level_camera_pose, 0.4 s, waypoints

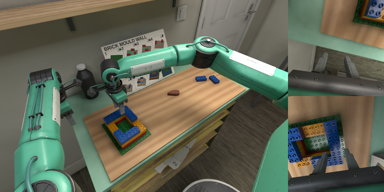R -134 506 439, 0 100 -1, -61 0 79, 44. L -335 491 375, 0 100 0, 62 0 -79, 44. Camera 600, -3 70 72, 100 4 0
R466626360500600499439500579044 L416623344500600500562500421044

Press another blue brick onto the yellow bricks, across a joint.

R499625381501600500454501589044
